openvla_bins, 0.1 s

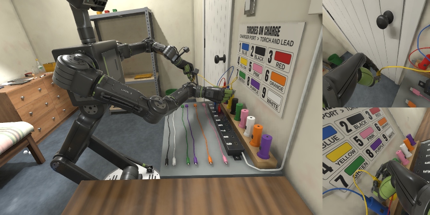R 357 -82 798, 97 -5 23, 23 33 -92, 1, tips 19 35 106, 20 57 107, 6 45 63, -10 43 56, -22 41 51. L 200 -187 1028, 40 90 18, -62 41 -67, 4, tips 11 -33 125, 15 -60 126, 7 -44 64, -10 -43 57, -22 -42 52. Base. Camera 1241, -11 -89 -44

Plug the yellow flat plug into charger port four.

128 128 128 128 128 128 2 128 129 128 128 127 128 128 128 128 128 128 128 128 128 128 128 128 128 128 128 128 0 128 128 128 128 128 128 128 128 128 128 128 128 128 128 128 128 128 128
